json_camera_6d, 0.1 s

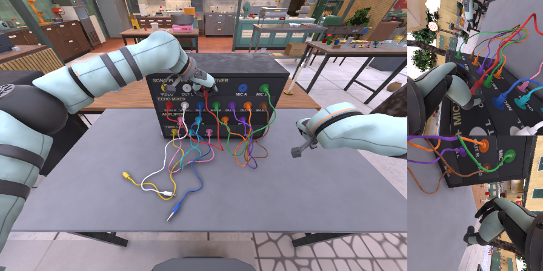R 334 13 440, 53 55 64, -3 -75 66, 14, tips 15 21 90, 14 58 91, 5 36 62. L 9 -147 497, 5 32 95, -100 4 4, 2, tips 15 -28 90, 15 -48 92, 5 -38 53. Base. Head 0 35. Camera 520, 0 -70 -71
{"right": {"position": [0.334, 0.013, 0.440], "rotation": [-0.847, 0.372, 0.380, -0.030, -0.748, 0.663], "gripper": 0.014, "thumb": [0.015, 0.021, 0.090], "index": [0.014, 0.058, 0.091], "middle": [0.005, 0.036, 0.062]}, "left": {"position": [0.009, -0.147, 0.497], "rotation": [0.025, 0.948, -0.318, -0.999, 0.039, 0.037], "gripper": 0.002, "thumb": [0.015, -0.028, 0.090], "index": [0.015, -0.048, 0.092], "middle": [0.005, -0.038, 0.053]}, "base": [0.000, 0.000, 0.000], "head": [0.000, 0.609]}

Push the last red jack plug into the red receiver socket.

{"right": {"position": [0.334, 0.013, 0.440], "rotation": [-0.846, 0.373, 0.381, -0.031, -0.747, 0.664], "gripper": 0.014, "thumb": [0.015, 0.021, 0.090], "index": [0.014, 0.058, 0.092], "middle": [0.005, 0.036, 0.062]}, "left": {"position": [0.009, -0.149, 0.499], "rotation": [0.026, 0.948, -0.318, -0.999, 0.039, 0.037], "gripper": 0.000, "thumb": [0.017, -0.043, 0.083], "index": [0.019, -0.032, 0.080], "middle": [0.005, -0.038, 0.053]}, "base": [0.000, 0.000, 0.000], "head": [-0.002, 0.608]}
